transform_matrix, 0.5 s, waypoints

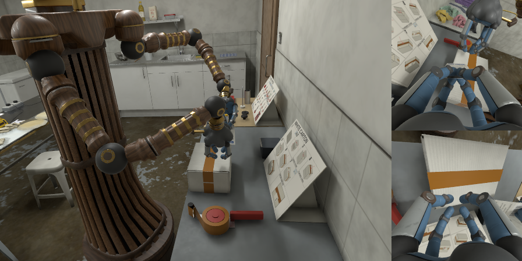R 638 100 953, -13 34 -93, 42 87 26, 27, tips 0 -24 179, 22 0 178, 0 23 178, -23 0 178. L 600 282 1004, 40 -78 -48, -24 -60 76, 0, tips 0 10 177, 10 1 177, 0 -9 177, -10 0 177. Base. Camera 1067 -782 1544, -47 77 -43, 87 49 -7
right matrix: -0.896 0.424 -0.130 0.638 0.361 0.868 0.340 0.100 0.257 0.258 -0.931 0.953; gripper: 0.027; thumb: 0.000 -0.024 0.179; index: 0.022 0.000 0.178; middle: 0.000 0.023 0.178; ring: -0.023 0.000 0.178
left matrix: 0.885 -0.244 0.397 0.600 0.186 -0.597 -0.781 0.282 0.427 0.765 -0.483 1.004; gripper: 0.000; thumb: 0.000 0.010 0.177; index: 0.010 0.001 0.177; middle: 0.000 -0.009 0.177; ring: -0.010 0.000 0.177
base: 0.000 0.000 0.000

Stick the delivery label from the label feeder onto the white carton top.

right matrix: -0.895 0.426 -0.131 0.636 0.361 0.865 0.348 0.103 0.262 0.264 -0.928 0.951; gripper: 0.030; thumb: 0.000 -0.025 0.179; index: 0.024 0.000 0.179; middle: 0.000 0.024 0.179; ring: -0.025 0.000 0.179
left matrix: 0.793 -0.512 0.330 0.596 0.004 -0.537 -0.844 0.209 0.609 0.671 -0.424 0.989; thumb: 0.003 -0.018 0.155; index: -0.030 0.000 0.142; middle: -0.003 0.025 0.150; ring: 0.022 0.002 0.153
base: 0.000 0.000 -0.001
